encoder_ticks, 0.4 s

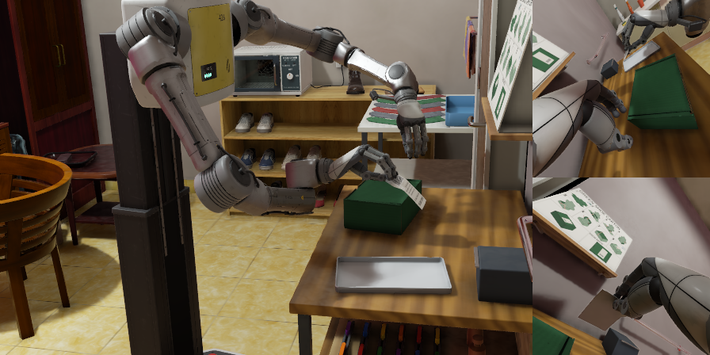R joints 34 19 -85 86 -67 -84 111, 584 34 172, 90 3 -43, 43 2 90, 0, tips 17 44 134, 24 56 135, 7 57 135, -11 54 130. L joints 28 71 -48 90 -70 40 119, 565 325 155, 9 -6 -99, -49 87 -9, 45, tips 14 -21 135, 25 -82 135, 6 -82 136, -11 -83 132. Torso joints 900. Base. Camera 982 -1507 673, -41 86 -30, 91 42 -5
2439,2264,1084,3026,1280,1088,3306,0,17,44,134,24,56,135,7,57,135,-11,54,130,2368,2853,1506,3077,1252,2503,3405,45,14,-21,135,25,-82,135,6,-82,136,-11,-83,132,900,0,0,2048

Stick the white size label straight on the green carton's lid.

2410,2108,1062,2943,1247,1012,3245,0,15,52,131,23,49,133,6,54,134,-11,54,130,2369,2852,1505,3076,1252,2502,3405,45,14,-21,135,25,-82,135,6,-82,136,-11,-83,132,901,0,0,2048
